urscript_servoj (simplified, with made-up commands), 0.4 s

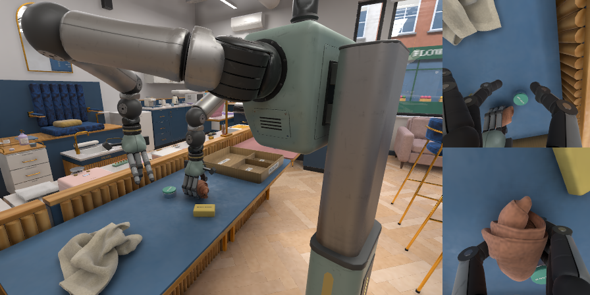R joints 94 -7 -122 93 -57 2 85, 423 73 19, 1 1 -100, -24 97 0, 28, tips 0 -25 143, 23 20 145, 0 21 145, -23 20 145. L joints 109 47 -121 108 -71 6 -41, 506 281 142, 1 2 -100, 99 -16 0, 49, tips 0 34 145, 23 -103 129, 0 -32 147, -23 -101 131. Torso joints 817. Base. Camera -222 574 437, 68 -68 -27, -71 -71 0
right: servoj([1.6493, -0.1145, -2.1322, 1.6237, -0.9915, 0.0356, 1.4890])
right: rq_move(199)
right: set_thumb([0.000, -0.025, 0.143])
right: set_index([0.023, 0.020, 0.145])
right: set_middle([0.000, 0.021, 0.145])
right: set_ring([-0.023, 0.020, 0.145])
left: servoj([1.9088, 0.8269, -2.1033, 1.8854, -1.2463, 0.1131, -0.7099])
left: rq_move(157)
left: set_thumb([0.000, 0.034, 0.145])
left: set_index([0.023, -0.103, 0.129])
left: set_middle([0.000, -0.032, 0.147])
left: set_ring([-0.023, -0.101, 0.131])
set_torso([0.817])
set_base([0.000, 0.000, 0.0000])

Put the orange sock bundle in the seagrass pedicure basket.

right: servoj([1.6523, -0.1132, -2.1298, 1.6253, -0.9936, 0.0377, 1.4892])
right: set_thumb([0.000, -0.027, 0.144])
right: set_index([0.023, 0.018, 0.146])
right: set_middle([0.000, 0.018, 0.145])
right: set_ring([-0.023, 0.018, 0.146])
left: set_index([0.023, -0.102, 0.129])
left: set_middle([0.000, -0.033, 0.147])
left: set_ring([-0.023, -0.103, 0.129])
set_base([0.000, 0.000, 0.0001])
